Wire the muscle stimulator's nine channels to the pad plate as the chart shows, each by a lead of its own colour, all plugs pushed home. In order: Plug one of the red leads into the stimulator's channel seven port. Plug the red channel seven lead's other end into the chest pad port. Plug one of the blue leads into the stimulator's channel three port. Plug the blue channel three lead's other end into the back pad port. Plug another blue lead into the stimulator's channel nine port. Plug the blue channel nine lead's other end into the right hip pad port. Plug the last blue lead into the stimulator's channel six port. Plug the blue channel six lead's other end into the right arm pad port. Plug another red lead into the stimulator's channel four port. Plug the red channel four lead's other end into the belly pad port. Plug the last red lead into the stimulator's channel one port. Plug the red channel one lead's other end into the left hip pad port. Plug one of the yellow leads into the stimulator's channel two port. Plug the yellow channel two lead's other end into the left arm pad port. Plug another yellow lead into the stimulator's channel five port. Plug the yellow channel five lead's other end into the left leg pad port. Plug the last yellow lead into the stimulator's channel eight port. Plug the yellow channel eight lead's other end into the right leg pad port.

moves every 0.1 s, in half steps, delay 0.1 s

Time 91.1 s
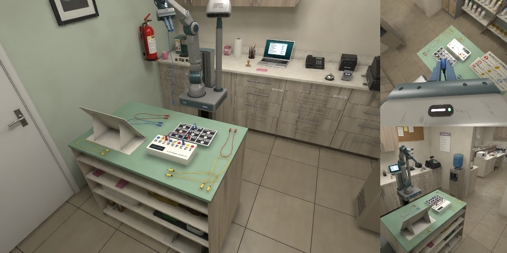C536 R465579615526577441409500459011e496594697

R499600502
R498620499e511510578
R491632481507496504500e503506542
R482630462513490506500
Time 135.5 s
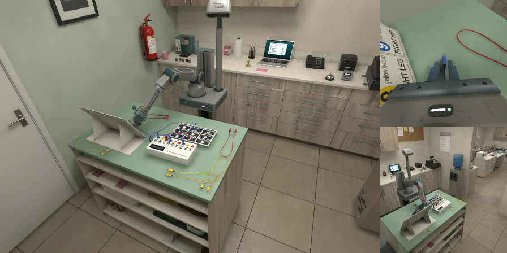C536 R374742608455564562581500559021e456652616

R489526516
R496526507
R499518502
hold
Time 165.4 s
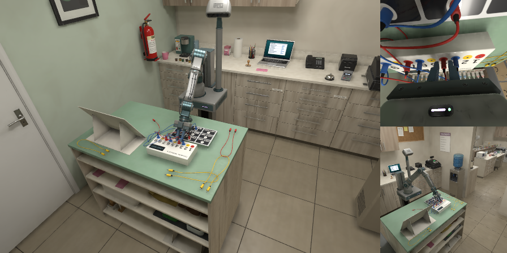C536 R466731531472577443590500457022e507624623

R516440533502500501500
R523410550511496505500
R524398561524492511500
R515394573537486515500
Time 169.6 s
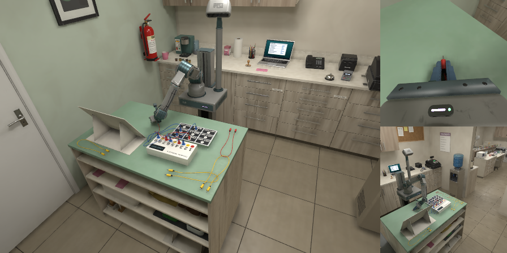C536 R411748622459564565585500553011e483641612

R523430484498502499500
R536414475491512495500
R543424473486526492500
R546436469479538488500
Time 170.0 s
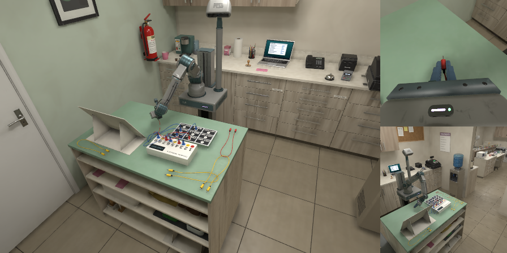C536 R417733618466569564589501546011e485630619

R551440465473546486500
R556440462466548488500
R559438459465550490500
R564438456465548492500
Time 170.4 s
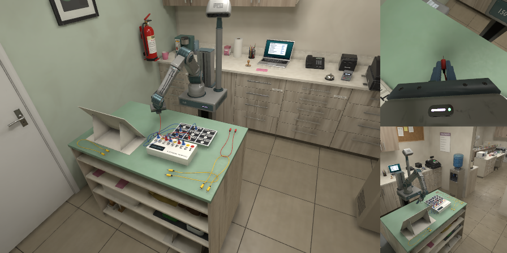C536 R428721610490583554599501516011e484620629

R564440456466548495500
R564444456465550499500
R565450454466550503500
R567458452465548505500
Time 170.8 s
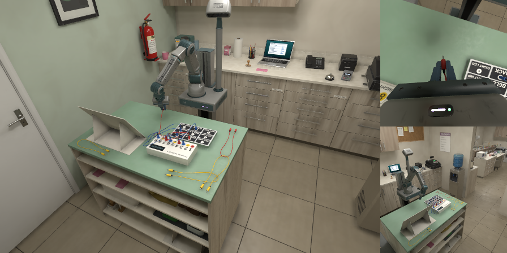C536 R440710601505594533598501482011e487611639

R570464451467548507500e540464551
R572470450468548510500
R573474446469548514500
R576482444470548517500
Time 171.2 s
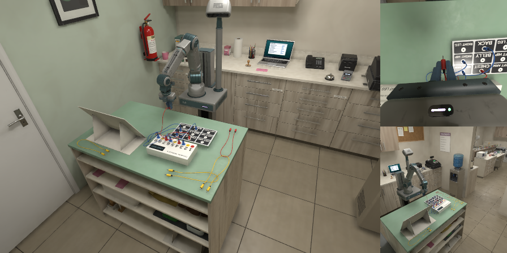C536 R455704590505599510587501451011e495604649

R576488443470548519500
R579494441473548522500
R579498441475548524500
R579500441476548526500
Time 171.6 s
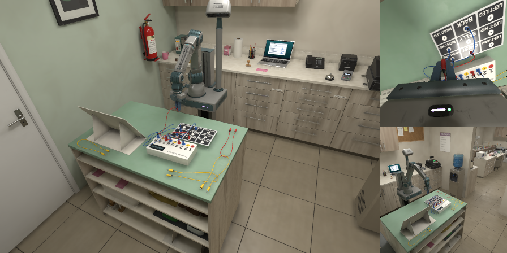C536 R470702578490599492566501425011e505601655

R576504444478548527500
R565514452482548528500e591528472
R553528459485550531500
R543548464486548534500
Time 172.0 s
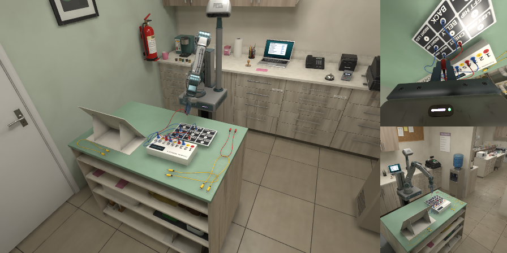C536 R483705568467593487538501407011e522606650

R535568470488548534500
R524586480493548533500
R516590488495546532500
R508578494497536526500
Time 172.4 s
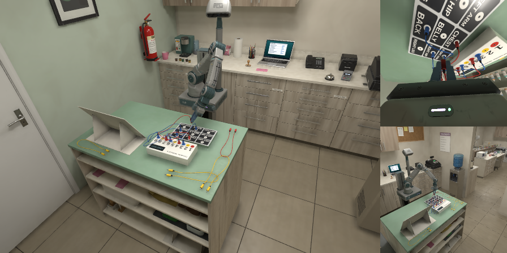C536 R489720564443582498505501400011e545625637

R503562497497524518500
R501554498500512508500
R500552500
R502536501
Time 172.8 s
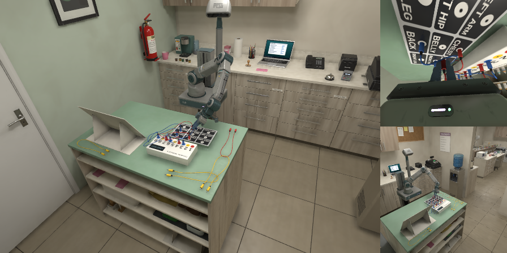C536 R489732563437577504494500400011e552638630

hold
hold
hold
hold
R483500501
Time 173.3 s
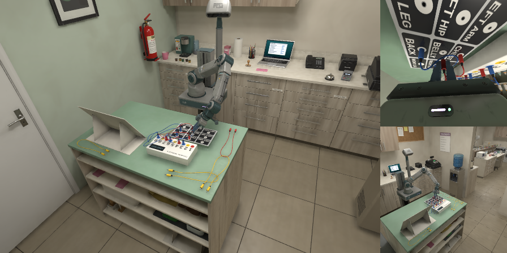C536 R489734563437577504494500400011e552639630

R470500502
R472506503
R491512502
R517512499
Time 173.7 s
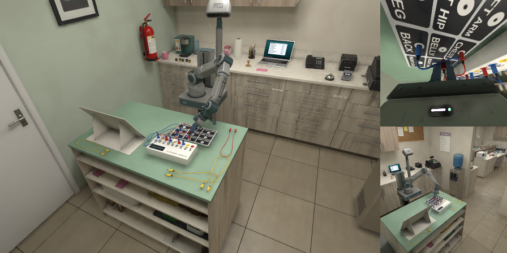C536 R485735564437578504494500400011e551639628

R533506495
R543500493
R539500494
R515500498
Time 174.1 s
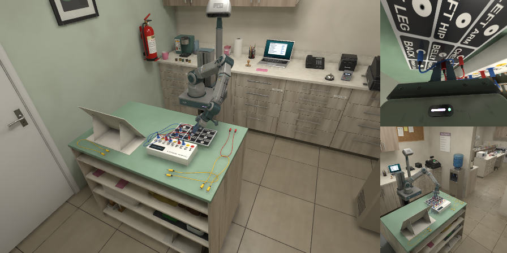C536 R492736562437577504494500400011e553641629

R487500503500502500500
R474496503
R479496502
R489498503
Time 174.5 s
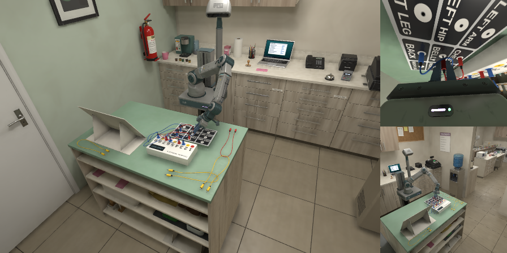C536 R490736563437577504494500400011e552640629

hold
hold
hold
R500502500497500503500
R499504502496500505500
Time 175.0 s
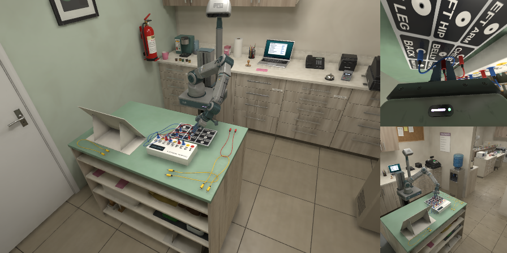C536 R489735563437577504493500400011e553640629

R501506502
R500508500
R500512500
R500516500
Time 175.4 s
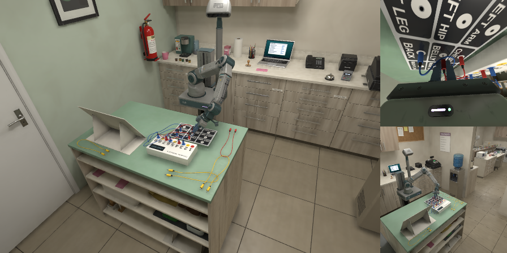C536 R489737563435576503494499400011e554642629

R499520502
R499526502
R499524502
R498526499
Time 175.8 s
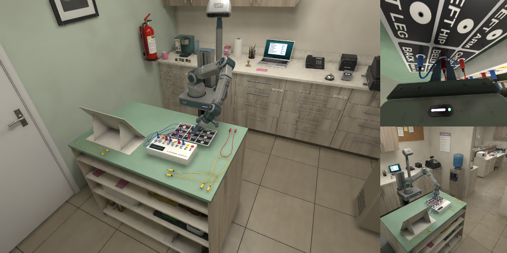C536 R489739563434575503494498400011e555644628

R498514499501500498500
R498508499
R500502500
R500496500
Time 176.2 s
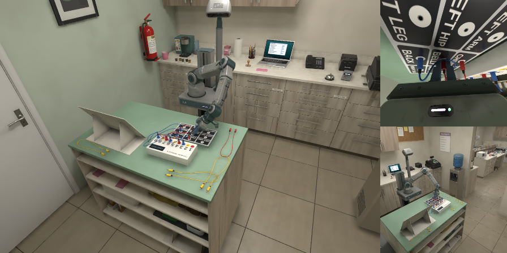C536 R489740563434575503494498400011e555644628

hold
hold
R498496501500500500511
hold
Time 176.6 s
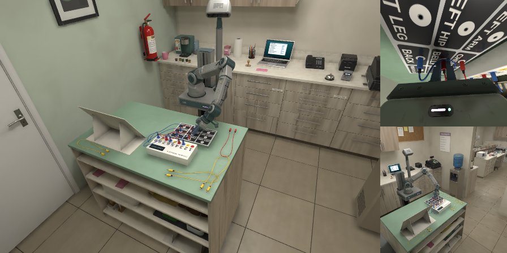C536 R489740563435576503494499400011e554643628

hold
R502500501
R504496499
R517472499
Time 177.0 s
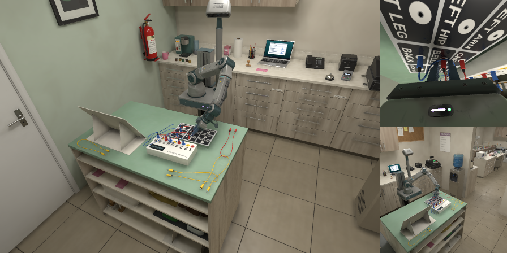C536 R489740563435576503494499400022e554643628

R534446499501498498500
R546424500500492492500
R548418501500486484500
R544420500502476471500
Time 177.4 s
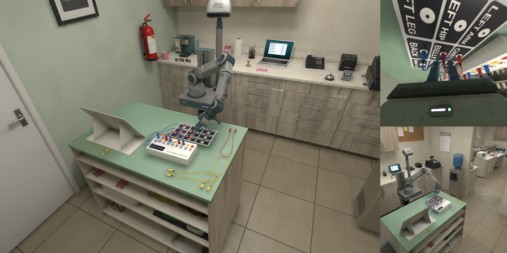C536 R496728563438578501497499400022e553633636

R539426501504468462500
R539434501506464456500
R545442502509464455500
R551460504512464458500
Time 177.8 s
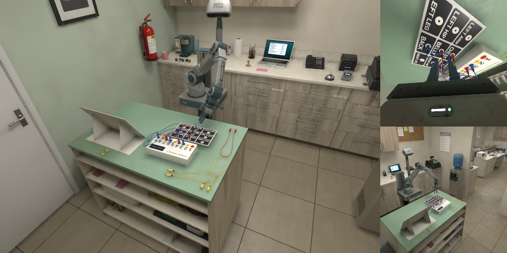C536 R505714563461592492519499402022e536615644

R557478506514464458500
R560498507518464459500
R562512507520464458500
R566526510523464461500
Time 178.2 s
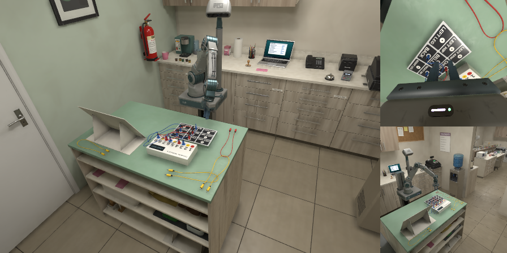C536 R516710564490599495542500409022e524610644

R568536511525464461500
R570540511527464464500
R566540510529464464500
R559538510532464467500
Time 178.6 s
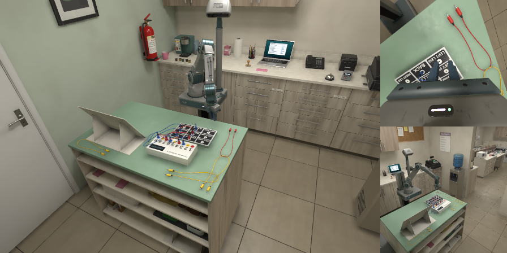C536 R530717565515598513564500423022e520617633

R553538511534466468500
R555544511535466470500
R559552510537464473500
R564562510538464477500
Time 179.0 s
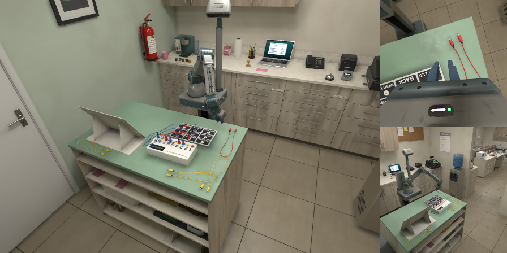C536 R541725567529587540581500441022e519632618

R564566510539466480500
R553562511536468481500
R542552507533472484500
R524532505521484491500
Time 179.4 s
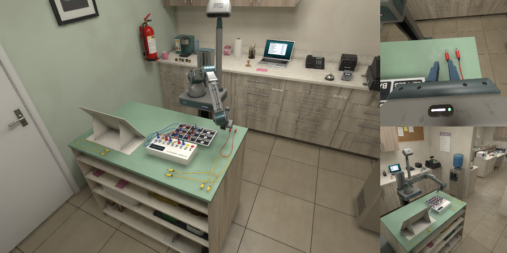C536 R553737569528569567592500462022e522657605

hold
hold
R499498502498500499500
hold
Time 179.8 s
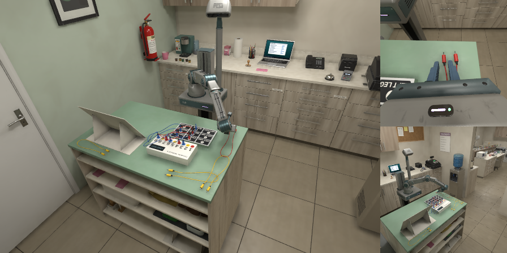C536 R555740569526564572594500466022e523662603

R500500500
R502506509
R509516526
R514524537
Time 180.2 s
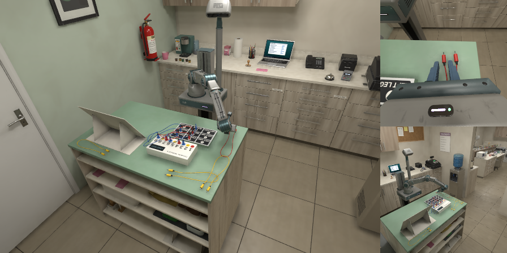C536 R555741570526564572594500466022e523660604

R514526537
R508526523
R505528512
R501522504
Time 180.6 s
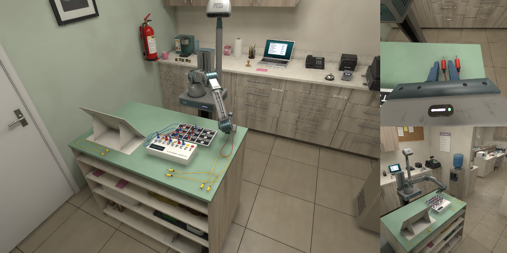C536 R558746576526564572594500466022e525659605

R499512502
hold
R498504499500500500478
hold
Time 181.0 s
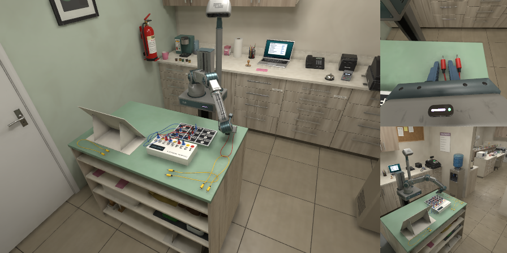C536 R558748577526564572594500466018e525660605

hold
hold
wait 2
R500468492496502501500e506476510
R500430484494506500500
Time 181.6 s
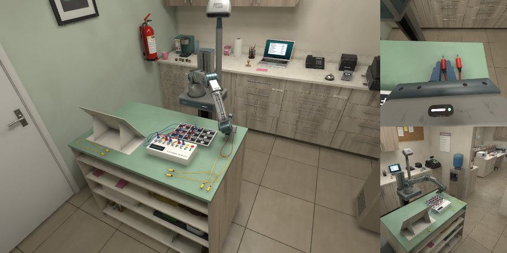C536 R557747576526564572594500466011e525659605

R501400473488516499500
R499400466487528496500
R498398454486542492500
R498394448487550488500
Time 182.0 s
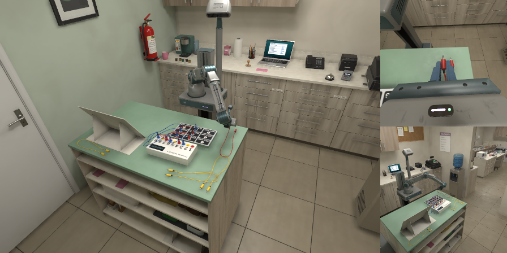C536 R558727570539570560587494450011e520644611

R497386443490552485500
R496380439493552481500
R498374439498552477500
R499368444503550474500
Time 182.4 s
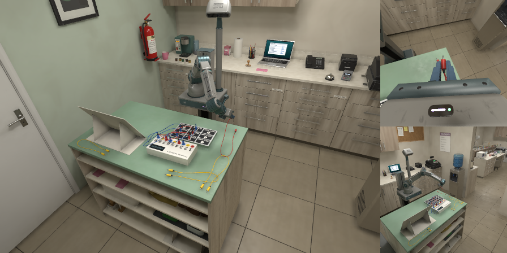C536 R557703557565566537562482423011e511631617

R501362452508546471500e467458530
R503360459512542470500
R505358468517536469500
R506358477519530470500
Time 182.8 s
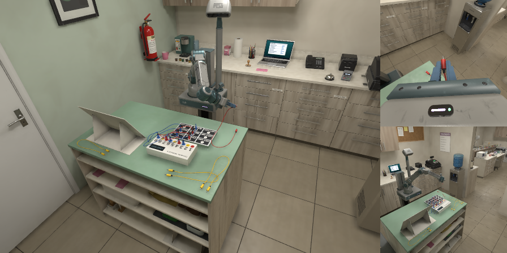C536 R557675549585549519532479408011e504623623

R508356486520522472500
R511356491521514477500
R512358495520508481500
R511360499519506485500
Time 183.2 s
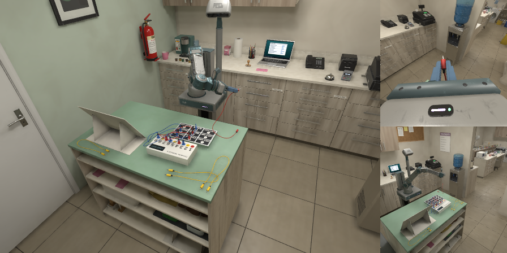C536 R559646546594532514518488402011e501620626

R514360508516504486500
R515362514514504487500
R517374521511506489500
R516388525509508490500
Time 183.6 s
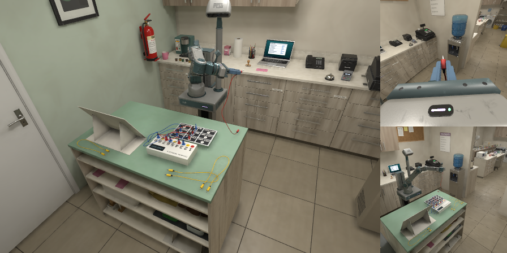C536 R562619549596523513514497401011e501618628

R517398534507510491500e510466540
R519402536504512493500
R519404543502514492500
R520406547500516492500
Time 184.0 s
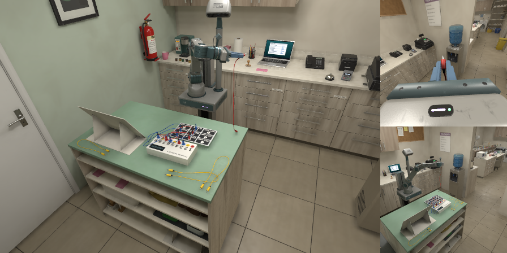C536 R566599555598517506506500400011e502611637

R519410551501518490500
R521416552501520490500
R518426547500520492500
R514440539500516494500
